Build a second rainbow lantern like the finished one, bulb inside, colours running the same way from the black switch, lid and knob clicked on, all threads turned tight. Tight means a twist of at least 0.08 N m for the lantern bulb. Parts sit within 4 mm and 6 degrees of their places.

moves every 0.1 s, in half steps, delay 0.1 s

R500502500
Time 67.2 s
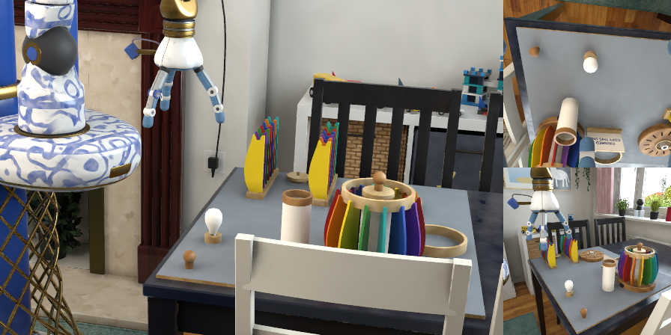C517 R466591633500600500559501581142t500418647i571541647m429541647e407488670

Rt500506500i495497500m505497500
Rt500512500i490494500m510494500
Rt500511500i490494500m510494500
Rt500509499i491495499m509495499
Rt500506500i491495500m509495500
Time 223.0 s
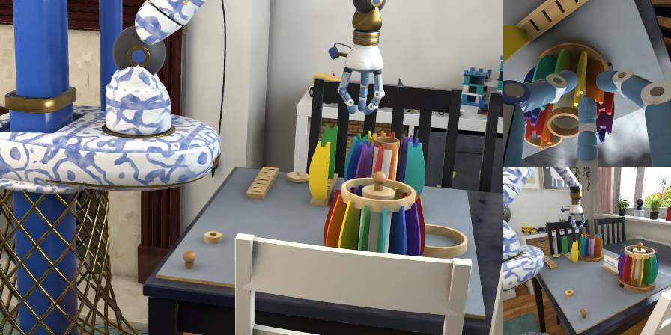C517 R564603719501600500593499538021t500481647i516509646m484509646e496507693

R452518550500400500500
R452520548500402500500
R457518545500410502500
R464514538500426502500
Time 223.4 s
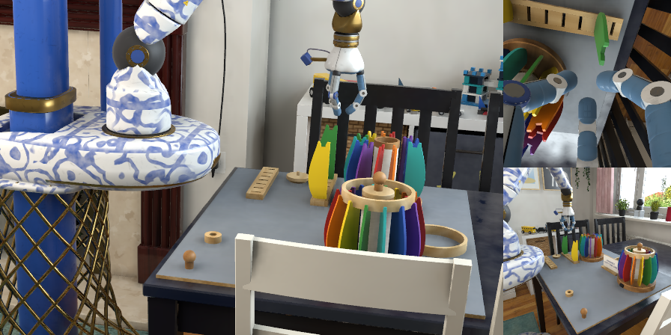C517 R555607729501600500544500590021t500481647i516509646m484509646e493506692

R479510522500456500500
hold
R498502500
hold
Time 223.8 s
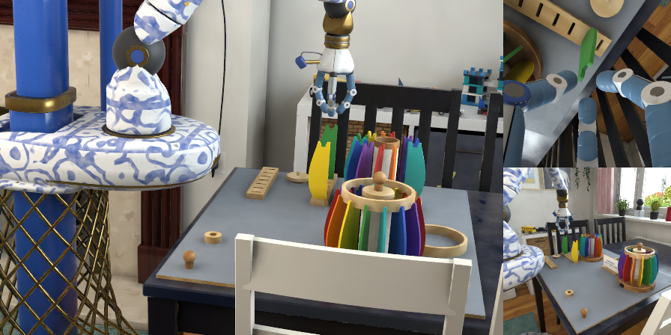C517 R551608733500600500519500598021t500481647i516509646m484509646e493505693

R500504500
R500518500
R500534500500498500500
R500542500
R500544500
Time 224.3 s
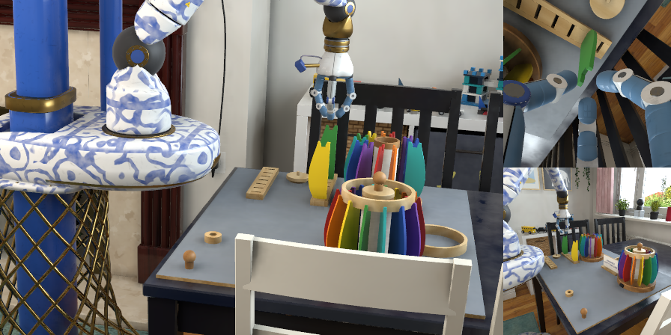C517 R551611733500600500518500598021t500481647i516509646m484509646e495507693

R498542500
R498536500500498500500
R500524500
R500510500
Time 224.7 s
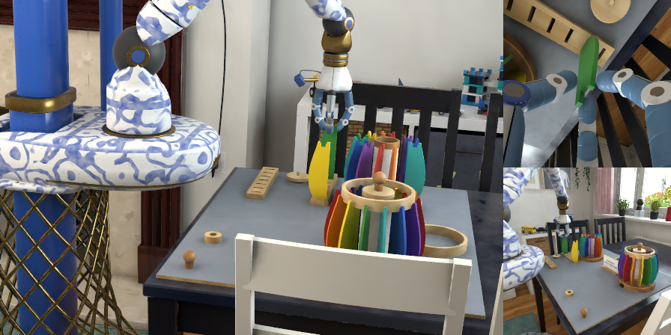C517 R551620733500600500517500598021t500481647i516509646m484509646e498510694

hold
hold
Rt500504499i498499500m501499500
Rt500506499i496497500m503498500
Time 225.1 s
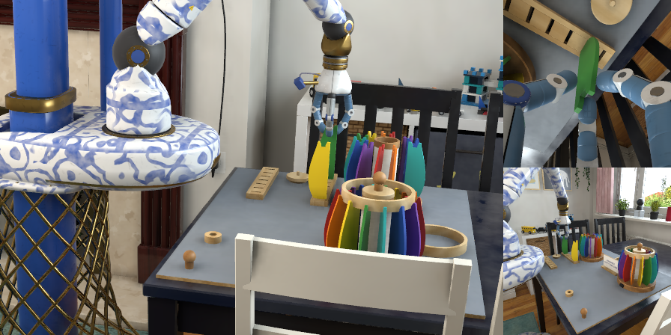C517 R551621733500600500517500599021t500481647i516509646m484509646e499510694

hold
Rt500504500i496497500m504498500
Rt500504500i496498500m504498500
Rt500504500i495497500m504498500
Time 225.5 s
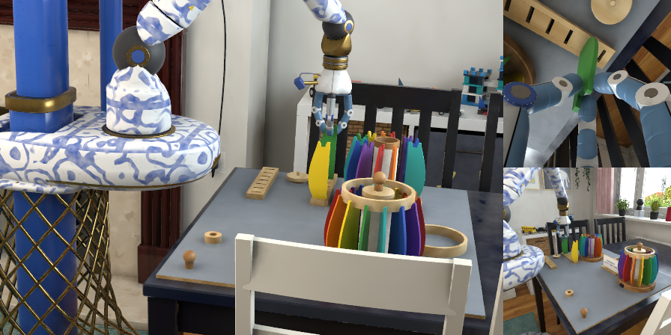C517 R551621733500600500517500599012t500487646i512507647m487508646e498510694

Rt500499500i500499500m504497500
Ri501500499m504497500
R500504500502500500500m502498500
R500498498502502500500t500514493i484490490m513492491
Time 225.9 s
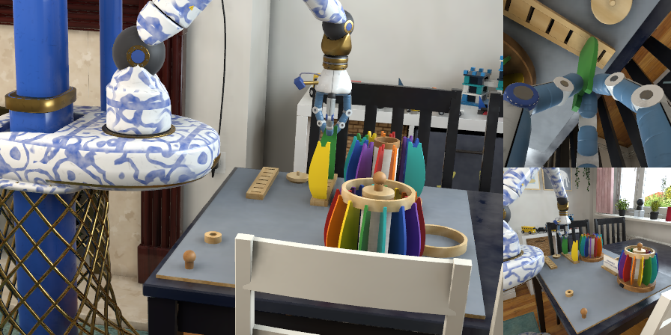C517 R551621733500600500517500599008t500487647i510506647m491506647e498510694

R503468494500508500500t500526485i470483478m525485479
R506434491500518500500t500532477i465479467m532480467
R514406478500544500500t500530479
R527392465500572502500
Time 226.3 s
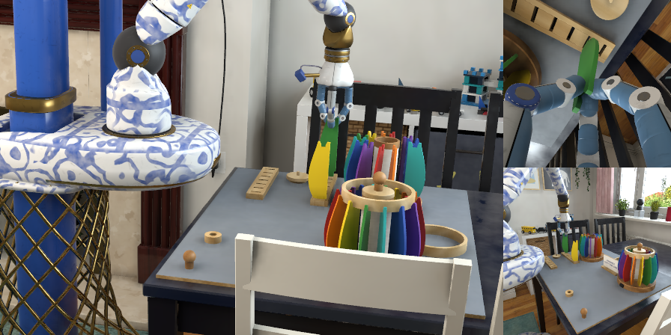C517 R552611732500600501527499596000t500490645i504505644m495505645e493505692

R535388454500592502500
R538394450500598502500
R538410450500602502500
R539430448500604502500
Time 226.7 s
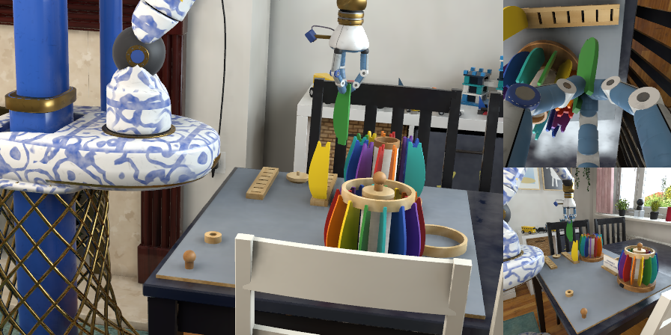C517 R558590723501600501575499566000t500490645i504505644m495505645e488501691

R541452447500608502500
R541466445500610502500
R541478445500610502500
R541488447500608502500
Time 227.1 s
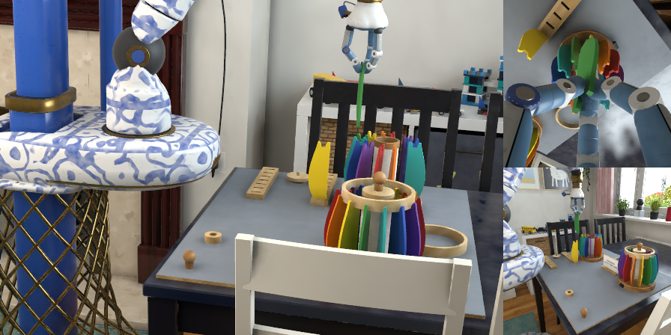C517 R566578712500600501600500495000t500490645i504505644m495505645e489502691

R541496447498608502500
R541500447498608502500
R541504447500608500500
R539506446500610500500
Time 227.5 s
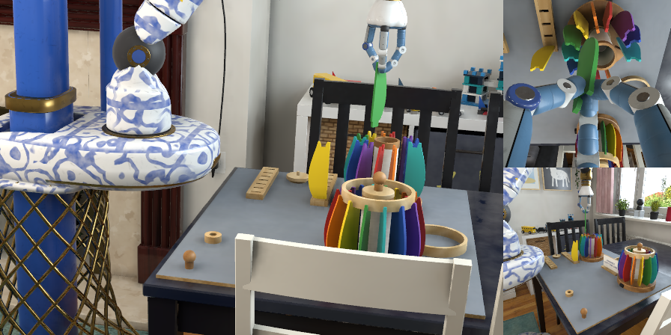C517 R575576701499600500566501425000t500490645i504505644m495505645e495507691

R539504446498608500500
R541506447498608500500
R541512447500608500500
R539526448500602500500
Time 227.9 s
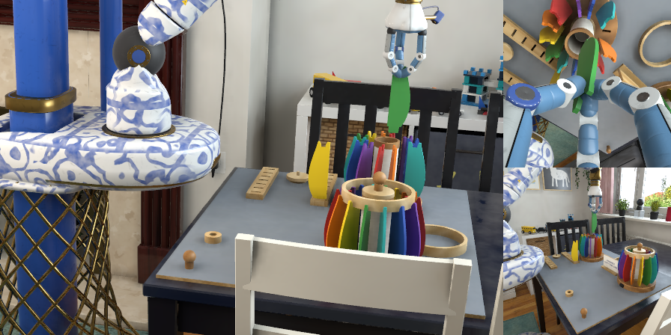C517 R583576690500600500492500400000t500490645i504505644m495505645e502513691

R528562463500576500500
R514596480500544500500
R505610493498520500500
R502608498
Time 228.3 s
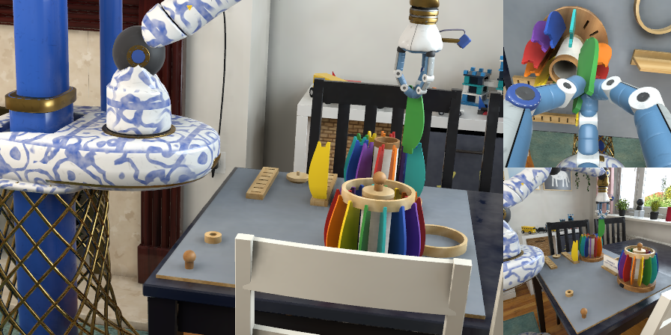C517 R589588682499600501440500420000t500490645i504505644m495505645e509521689

R500592500
R498570502
R498540502
hold
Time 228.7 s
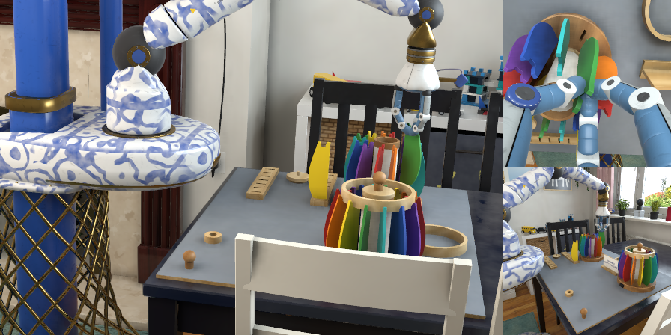C517 R590607682499600500438500421000t500490645i504505644m495505645e512525690

hold
hold
R506514503500498500500
R509526504500494500500
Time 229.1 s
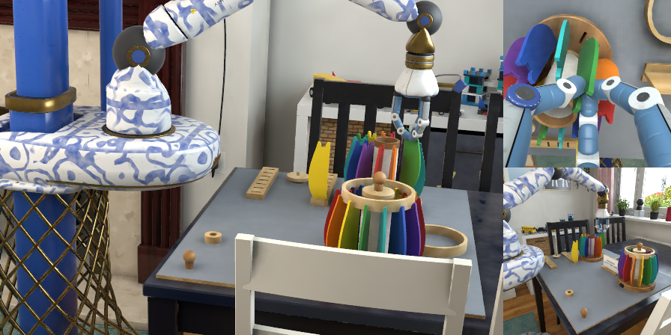C517 R590609682500600500438500421000t500490645i504505644m495505645e512526691

R507528503
R504520501
R500518500
R500520500
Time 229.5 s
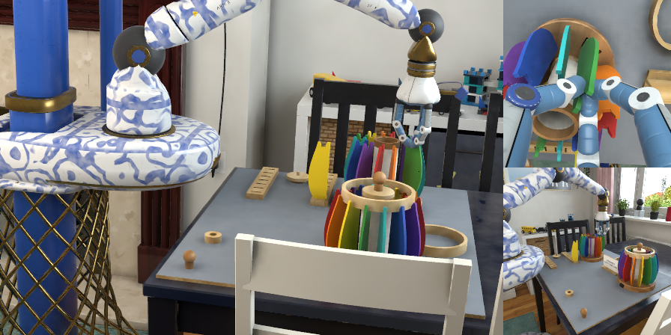C517 R591613682500600500440500420000t500490645i504505644m495505645e514529691

R500522500
R498524500
R498516500
hold
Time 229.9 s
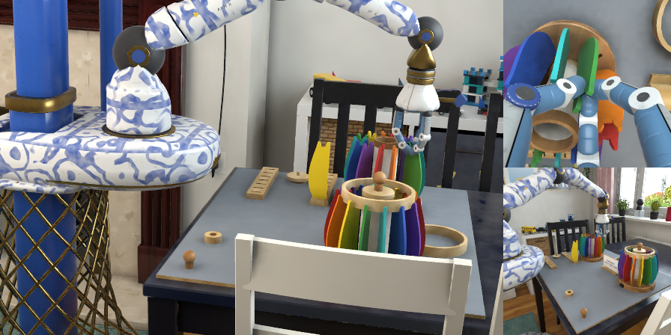C517 R591618682500600500441500420000t500490645i504505644m495505645e515530691

hold
hold
Rt500523486i475483478m525484478
R500506498t500508496i491494494m510494494
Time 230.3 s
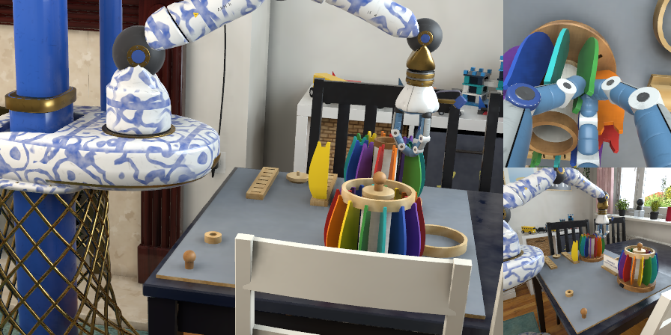C517 R591618682500600500441500420000t500490645i504505644m495505645e515530691

R498506498t500499500i501500500m499500500
Rt500499500i501501500m499500500
R498504498t500499500i501501500m499500500
R498498498t500499499i501500499m499501499
